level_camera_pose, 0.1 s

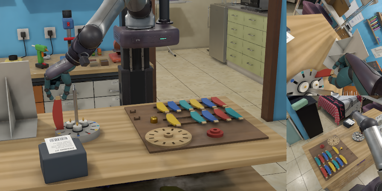R -301 412 1311, -9 97 22, -98 -4 -20, 15, tips 15 26 125, 15 68 126, 6 43 73, -10 41 63, -21 39 58. Base. Camera 561, -1 30 95, 100 3 0
R425603578491597522402496480015t500500500i500500500m500500500r500500500l500500500 B500500500

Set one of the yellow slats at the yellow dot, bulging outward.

R425602578491597522402496480015m500501502r500500502l500500501
